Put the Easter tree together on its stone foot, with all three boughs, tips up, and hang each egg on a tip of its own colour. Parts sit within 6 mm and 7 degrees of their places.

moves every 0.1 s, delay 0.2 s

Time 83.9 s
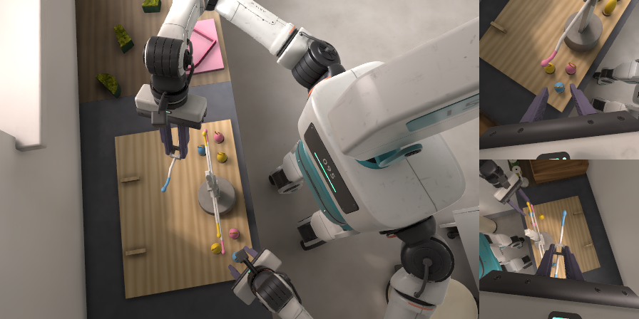C575 R470679300494593465401500517024e483650391 L503747242473593523564500576056e576698176

R527483481500484500500
R524490484500485499500
R520497487500487499500
R514505491500492500500
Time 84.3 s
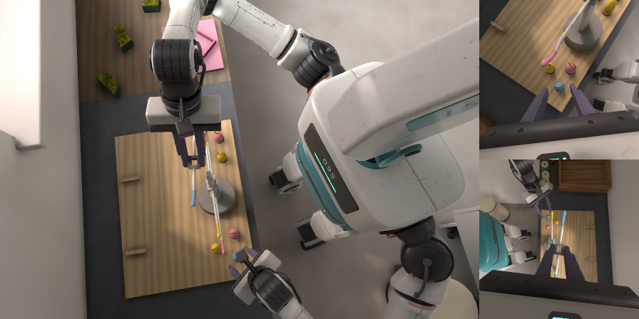C575 R481671292503594465400500491024e481644382 L503747242473593523564500576056e576699176

R507511495499497500500
R502509498499499499500
R500504500
R500501500
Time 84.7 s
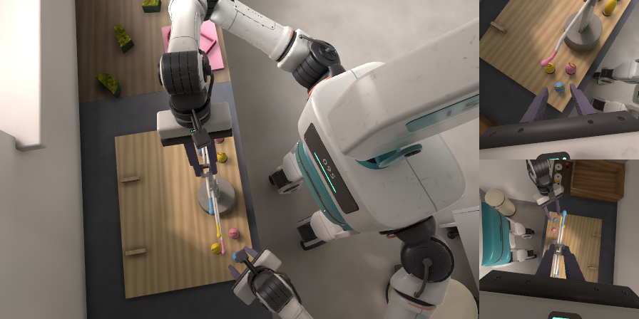C575 R485674289506593465401500484024e480646380 L503747242473593523564500576056e576699176

L500500500
hold
hold
R500505500501500501500
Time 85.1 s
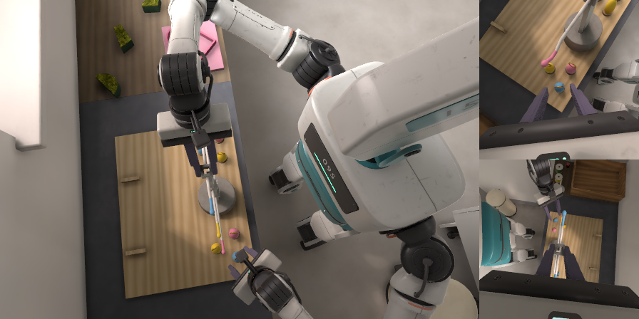C575 R485675289506593464401501484024e480646380 L503747242473593523564500576056e576699176

R501510500501500502500
R501513499
R500514500
R500518501
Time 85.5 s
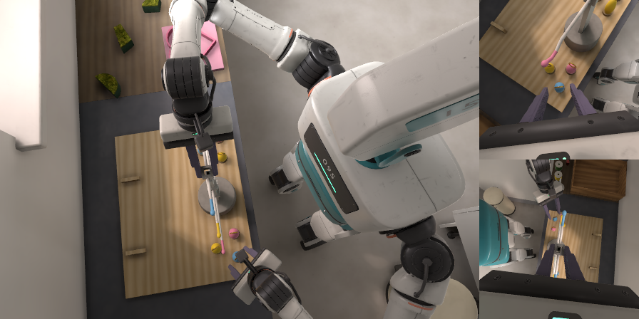C575 R486678289505594465401499484024e480647381 L503747242473593523564500576056e576699176

R500520500
R500516500
R500511500
hold
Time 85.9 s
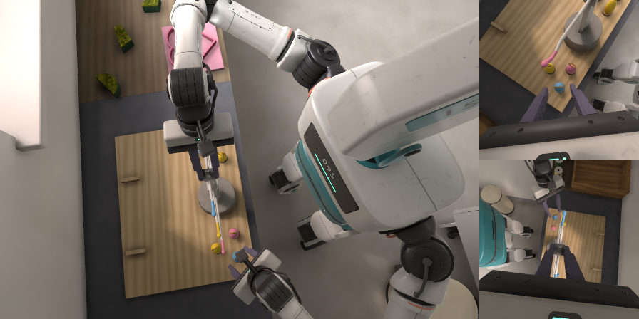C575 R485686289505594465401499484024e479650383 L503747242473593523564500576056e576699176

R500502500
hold
hold
R500501500500500500517
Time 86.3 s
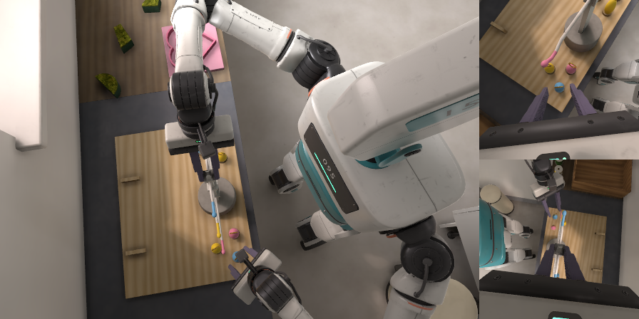C575 R486687289505594465401499484024e479651383 L503747242473593523564500576056e576699176

hold
hold
hold
hold
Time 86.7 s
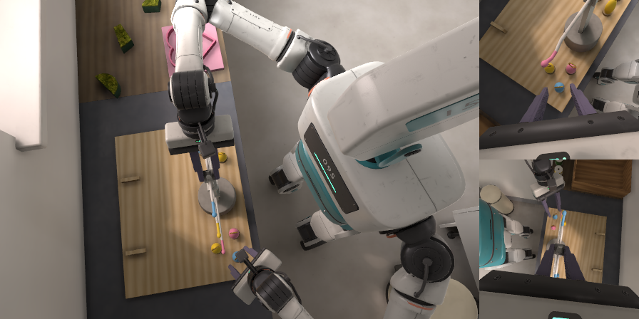C575 R486687289505594465401499484032e479651383 L503747242473593523564500576056e576699176

hold
R500498501
R499490507
R497482513
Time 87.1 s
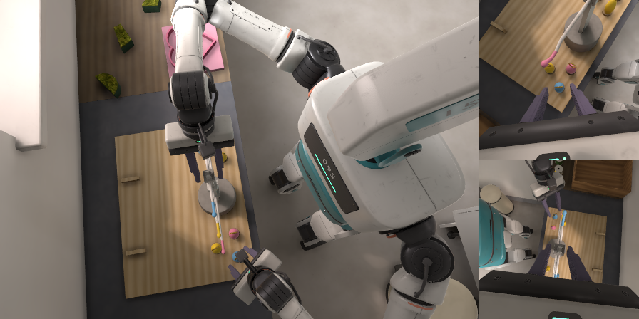C575 R486687290505594465401499484041e479651383 L503747242473593523564500576056e576699176

R492480517
R485483518500500500515
R473493519e505502512
R463505520500498500500e504508513
